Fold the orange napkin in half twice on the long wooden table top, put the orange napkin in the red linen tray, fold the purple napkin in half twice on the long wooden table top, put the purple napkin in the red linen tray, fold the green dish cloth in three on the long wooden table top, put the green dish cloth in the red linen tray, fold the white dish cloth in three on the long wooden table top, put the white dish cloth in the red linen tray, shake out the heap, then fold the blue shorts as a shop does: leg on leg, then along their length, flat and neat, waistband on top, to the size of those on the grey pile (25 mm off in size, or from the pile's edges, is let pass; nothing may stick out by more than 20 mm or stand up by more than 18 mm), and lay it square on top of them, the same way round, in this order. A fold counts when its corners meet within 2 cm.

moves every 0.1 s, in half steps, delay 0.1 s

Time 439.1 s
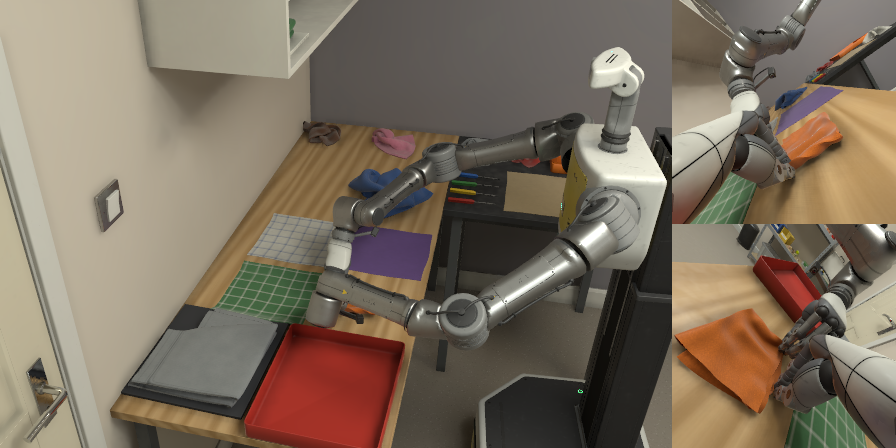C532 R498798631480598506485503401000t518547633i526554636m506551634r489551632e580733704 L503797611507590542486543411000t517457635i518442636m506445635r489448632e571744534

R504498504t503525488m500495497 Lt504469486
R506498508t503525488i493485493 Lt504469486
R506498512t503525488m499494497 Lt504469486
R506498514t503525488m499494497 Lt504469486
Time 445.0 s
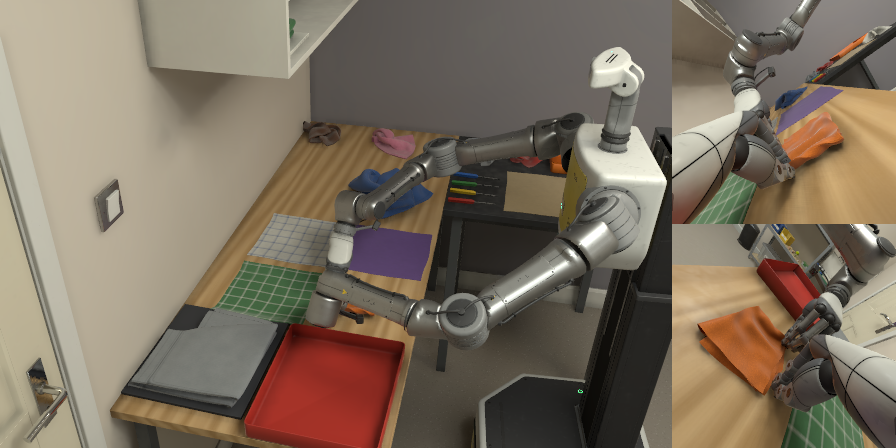C532 R499796637480598506485503401000t518548633i526554636m506550634r489551632e581730710 L503797611507590542486543411000t517457635i518442636m506445635r489448632e571744534

R500478492t503525488 Lt504469486
R502480484t503525488 Lt504469486
R504484478t501505498i498496498m500502500r500504500 Lt504469486
R504488480t500501499i499499499m500503501 Lt504469486
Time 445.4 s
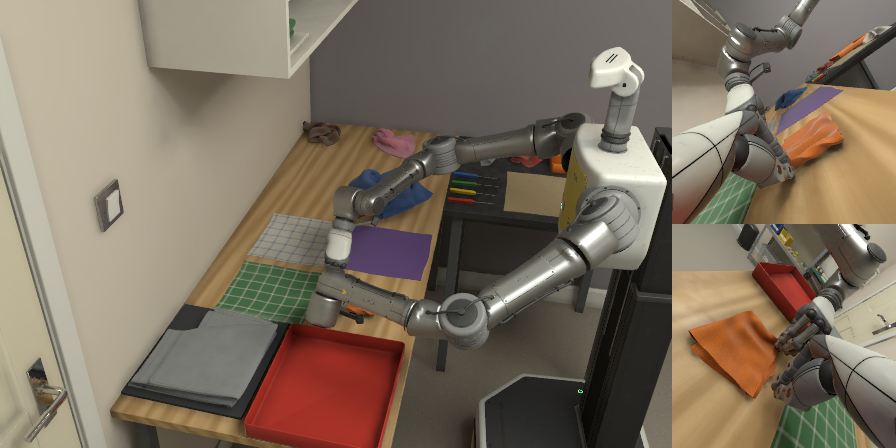C532 R499792635480598506485503401000t518548633i526554636m506550634r489551632e580728708 L503797611507590542486543411000t517457635i518442636m506445635r489448632e571744534

R504492484t500500499m500503501 Lt504469486
R502494492t500500499i500498499 Lt504469486
Lt504469486
Lt504469486
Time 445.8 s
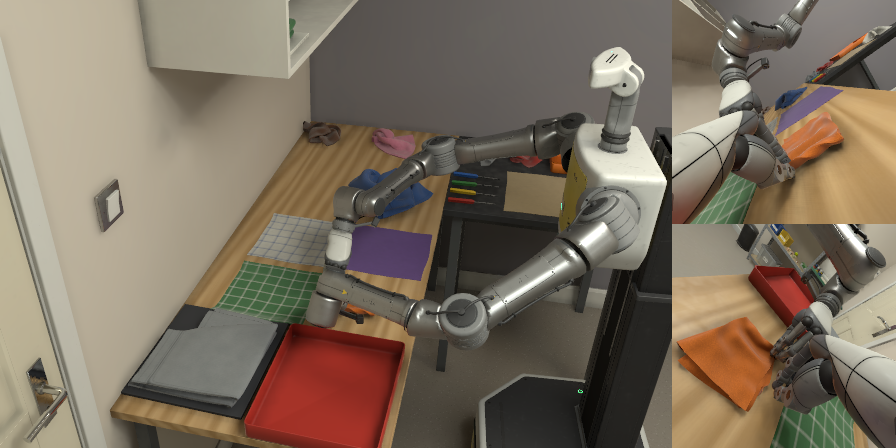C532 R499791632480598507485504401000t518546633i526556636m506553635r489555632e579728706 L503797611507590542486543411000t517457635i518442636m506445635r489448632e571744534

Lt504469486
R504498502 Lt503472488i503518493
R506498498 Lt502478492i504515495m500505498
R508500496 Lt502482494i505513496m501504498
R512500492 Lt502485495i503511496m501503498
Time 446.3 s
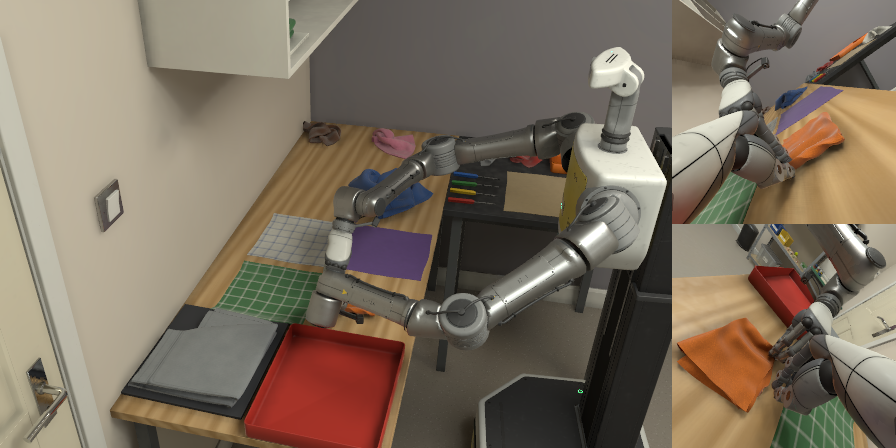C532 R499791631480598507485504401000t518546633i526556636m506553635r489555632e579728706 L503797611507590542486543411000t517457635i524442637m506444636r489448632e571744534

R512502492 Lt501488496i499510497
R510504492 Lt501489496i498508497m499504498
R508506494 Lt501490497i498508497m499504499
R506508496 Lt501491497i498507498
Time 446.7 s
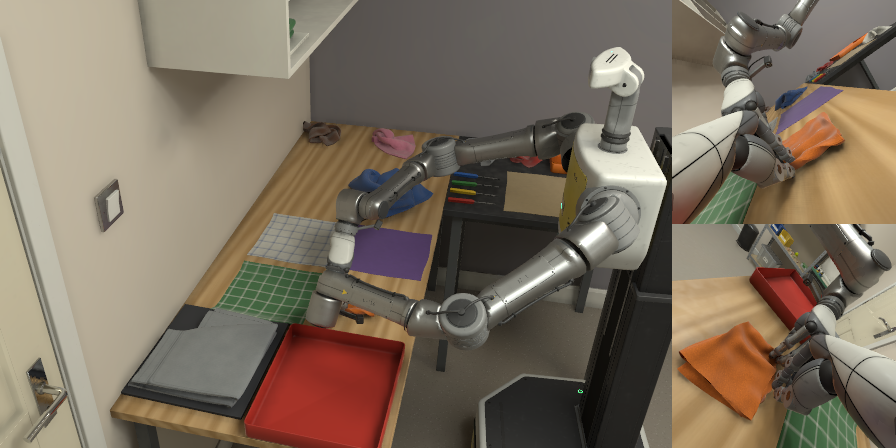C532 R501792629480598507485504401000t518546633i526556636m506553635r489555632e579729706 L503797611507590542486543411000t517457635i526443636m506444636r489448632e571744534

R502510498 Lt501491498m500503499
R500512500 Lt501493498i499506498
R498514500
R496514500 Lt501492498
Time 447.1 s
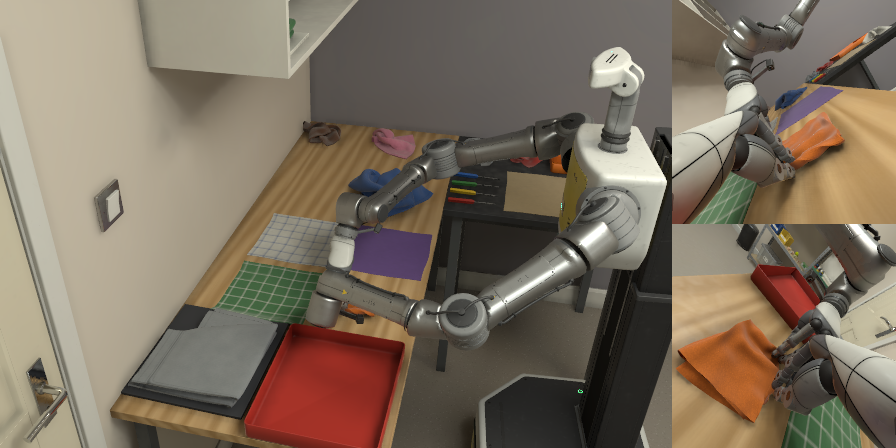C532 R500795629480598506485503401000t518546633i526556636m506553635r489555632e580731705 L503797611507590543486543411000t517457635i526444636m506444636r489448632e571744534

R496512502 Lt501492498
R496510502 Lt501492498
R496508502
R498506502i499494499m500499500r500496500
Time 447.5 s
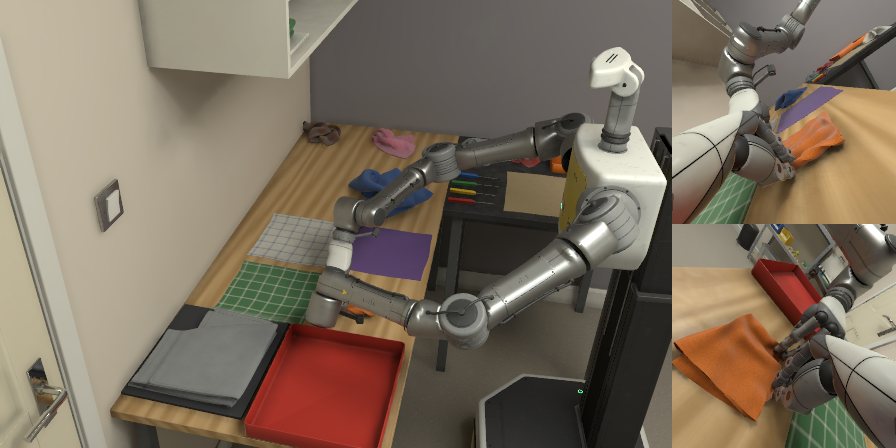C532 R499798629480598506485503401000t518546633i526556636m506553635r489555632e579732702 L503797611507590542486543411000t517457635i526443636m506444636r489448632e571744534

R500502500
R500502502t500502500
hold
Ri498496499
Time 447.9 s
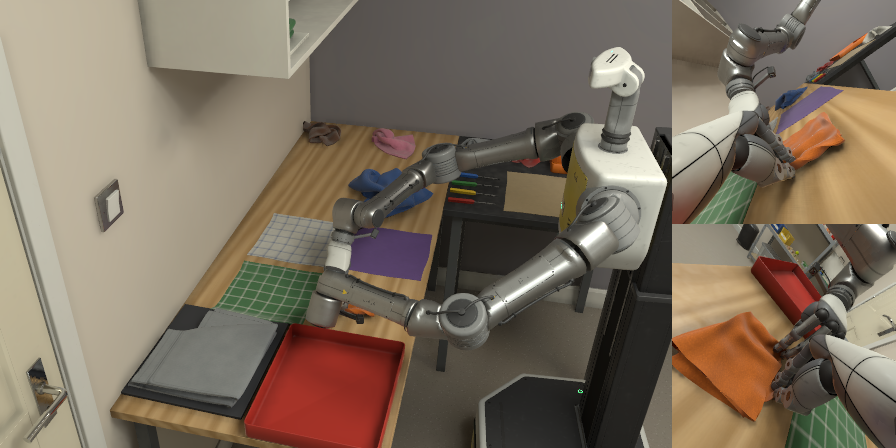C532 R498798629480598506485503401000t518545633i526554636m506551634r489551632e579732701 L503797611507590543486543411000t517457635i526443636m506444636r489449631e571744534

hold
Rt500504499i498495498
hold
L502498502
hold
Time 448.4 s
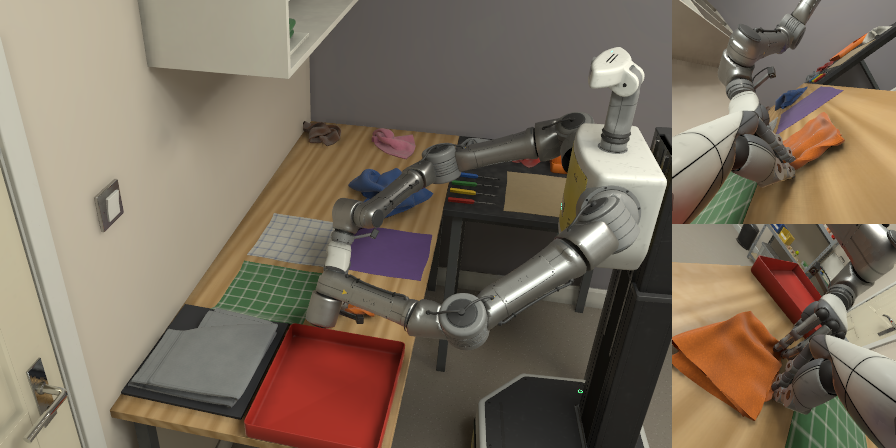C532 R498798629480598506485503401000t517544634i525552635m506551634r489551632e579732701 L503797611507590543486543411000t517457635i526443636m506444636r489449631e571744534

L502498504
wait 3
Rt501512497i498493498m500499500
R504502502t502521492i496489495m500496498
Rt503529487i495484492m500494496
Rt503527487 L502498502500500500500
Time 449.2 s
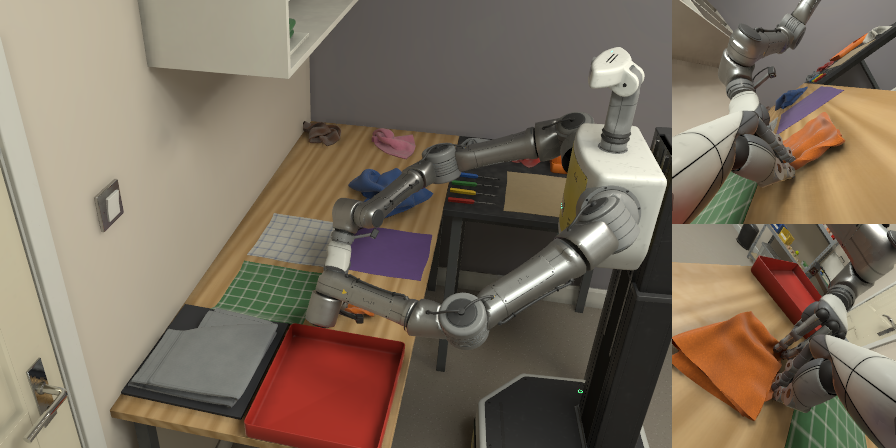C532 R498798629480598506485503401000t518546634i524553635m506551634r489551632e579732702 L503797612507590543486543411000t517457635i526443636m506444636r489449631e571744534

R502504504t503527487i496482492m499494497
R504504508t503526488
R506504512t503525488
R506504514t503525488
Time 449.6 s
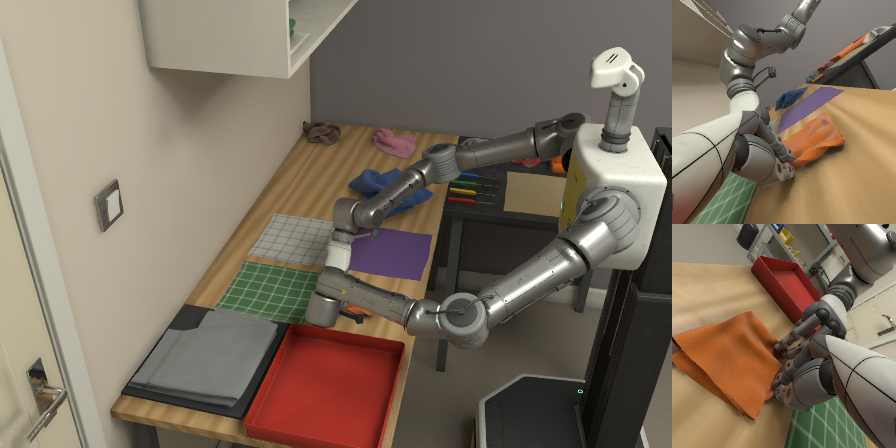C532 R498798629480598506485503401000t518547633i526553636m505549634r489551632e580732703 L503797612507590543487543411000t517457635i526443636m506444636r489448632e571744534

R504504514t503525488
R504504514t503525488
R506504514t503525488
R506504514t503525488
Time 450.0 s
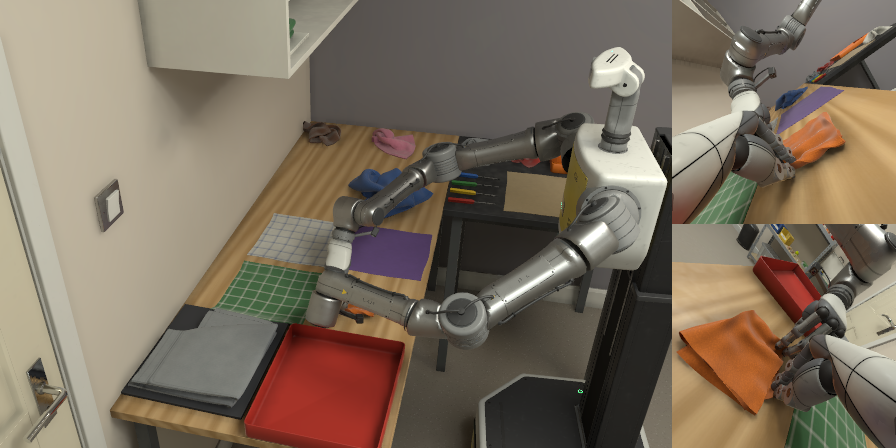C532 R499798631480598506485503401000t518548633i526554636m505549634r489551632e580733705 L503797612507590543486543411000t517457635i526443636m506443636r489448632e571744534

R504504514t503525488
R504504516t503525488
R504504516t503525488
R504504514t503525488
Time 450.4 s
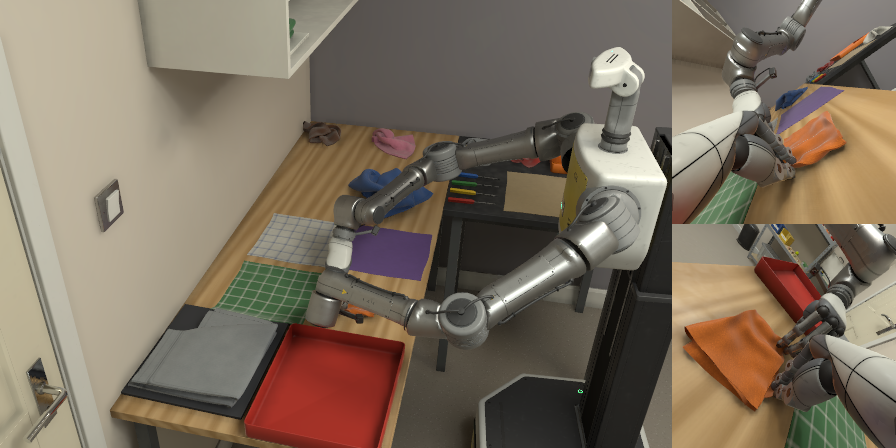C532 R499798633480598506485503401000t518548633i526554636m505549633r489551632e581733706 L503797612507590543486543411000t517458636i526443636m506443636r489448632e570744534

R504504512t503525488
Rt503525488
Rt503524488
Rt503524488
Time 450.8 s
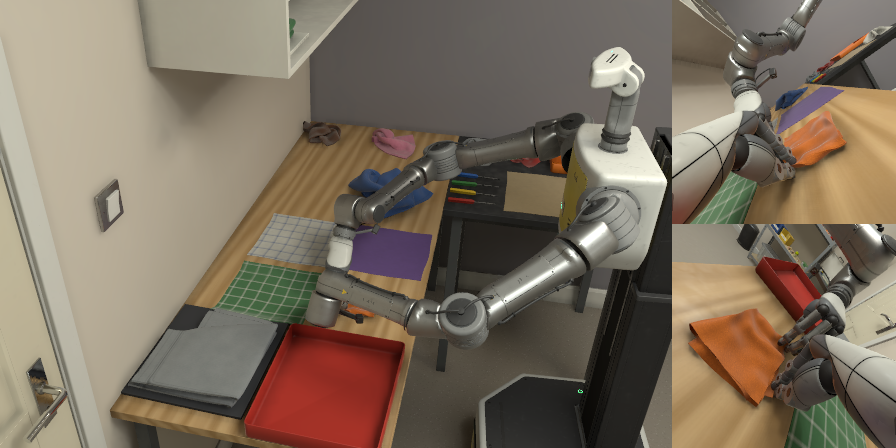C532 R499798634480598506485503401000t518548633i526554636m505549633r489551632e581733707 L503797612507590543486543411000t517457636i526443636m506443636r489448632e571744534

Rt503524488
R506504508t503524488
R506504510t503524488
R508504514t503524488
R508504514t503524488e500494506
R506502514t503524488e498494502
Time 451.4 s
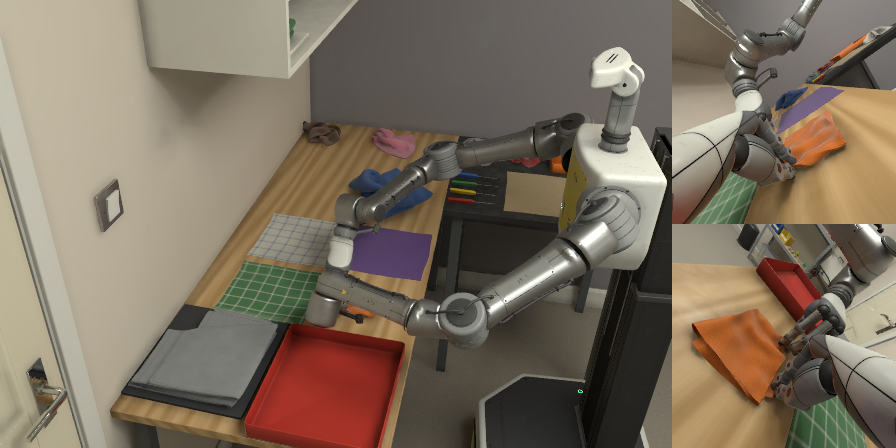C532 R500798635480598506485503401000t518549633i526554636m505548633r489551632e581732709 L503797612507590543486544411000t517457636i526443637m506443636r489448632e571744534

R506502514t503524489
R506504514t502524489
R506502514t502524489
R506502514t503524488
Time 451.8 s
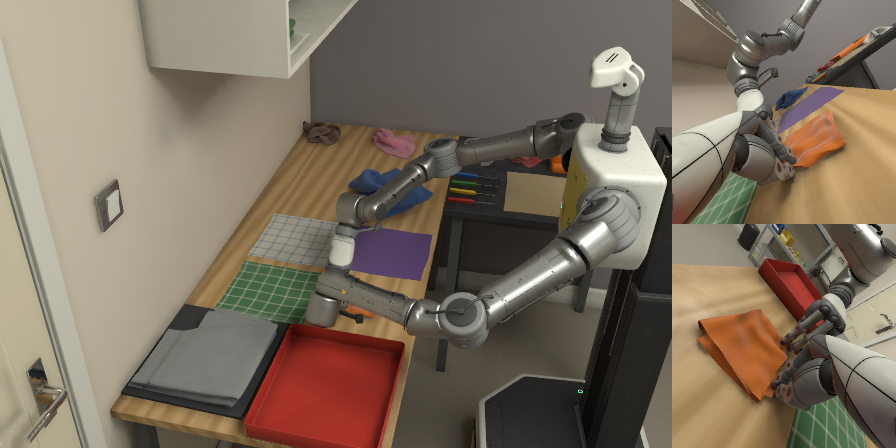C532 R501798637480598506485503401000t518549633i527555636m505548633r489551632e582732711 L503797612507590543486544411000t517457635i526442637m506443636r489448632e571744534

R506504514t503524488
Rt503524488 Lt501493498
R504502506t503524488 Lt501493498
Rt503524488 Lt501493498
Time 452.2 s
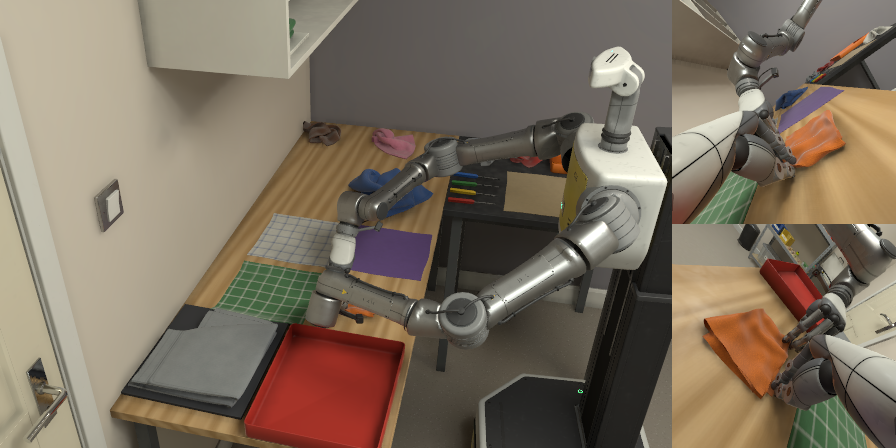C532 R501798638480598506485503401000t518549633i527555636m505548633r489551632e582732712 L503797612507590543486543411000t517456635i526442637m506443636r489448632e571744534

Rt503524488 Lt501493498
Rt503524488 Lt501493498
Rt503524488 Lt501493498
Rt503524488 Lt501493498
Rt503524488 Lt501493498
Rt503524488 Lt501493498
Rt503524488 Lt501493498
Rt503524488 Lt501493498
Rt503524488 Lt501493498
Rt503524488 Lt501493498
Rt503524488 Lt501493498
Rt503524488 Lt501493498
Rt503524488 Lt501493498
Rt503524488 Lt501493498
Rt503524488 Lt501493498
Rt503524488 Lt501493498
Rt503524488 Lt501493498
Rt503524488 Lt501493498
Rt503524488 Lt501493498
Rt503524488 Lt501493498
Rt503524488 Lt501493498
Rt503524488 Lt501493498
Rt503524488 Lt501493498
Rt503524488 Lt501493498
Rt503524488 Lt501493498
Rt503524488 Lt501493498
Rt503524488 Lt501493498
Rt503524488 Lt501493498
Rt503524488 Lt501493498
Rt503524488 Lt501493498
Rt503524488 Lt501493498
Rt503524488 Lt501493498
Rt503524488 Lt501493498
Rt503524488 Lt501493498
R502500504t503524488 Lt501493498
R502496504t503524488 Lt501493498
R502490504t503524488 Lt501493498
R500484502t503524488
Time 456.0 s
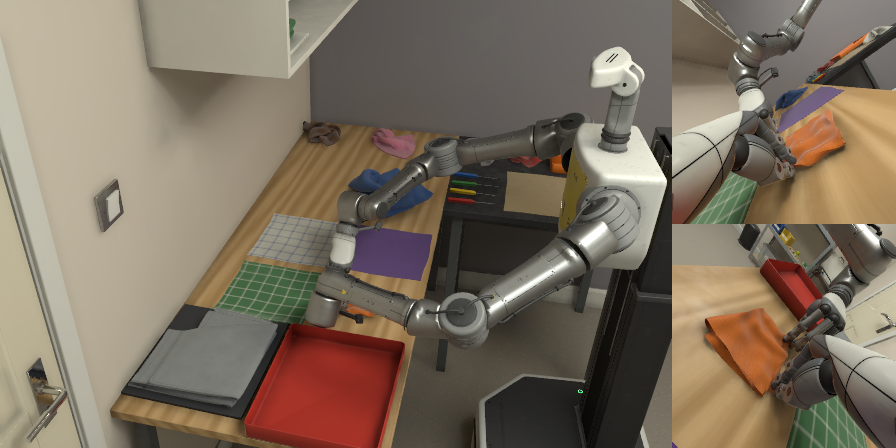C532 R501798639480598506485503401000t518549633i527554636m505548633r489551632e582732712 L503797612507590543487543411000t517456635i526443637m506444636r489448632e571744534

R496480502t502523489
R494478504t501517493i495485494m501498499
R490480506t502520491i494484493
R488484506t502523489i493483492m500496498
